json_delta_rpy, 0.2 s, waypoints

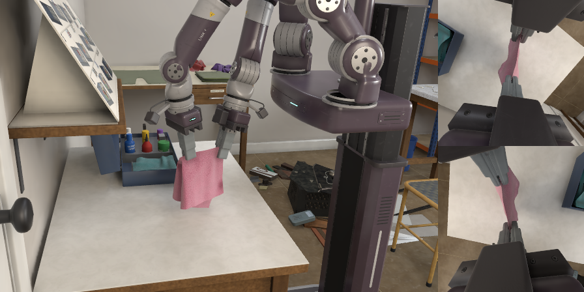R 350 75 164, 28 12 -95, 36 -93 -1, 6. L 442 111 183, -18 -7 -98, -37 93 0, 2. Base. Camera 612 1099 574, -23 -91 -35, -97 23 3

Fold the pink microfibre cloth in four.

{"right": {"position": {"x": 9.4, "y": -25.8, "z": 8.3}, "rotation": {"roll": -0.7, "pitch": -0.8, "yaw": 7.5}}, "left": {"position": {"x": 3.2, "y": -14.6, "z": 8.2}, "rotation": {"roll": -0.1, "pitch": -0.4, "yaw": 7.5}}, "base": {"forward": -0.2, "left": -0.1, "turn_left": 0.0}}
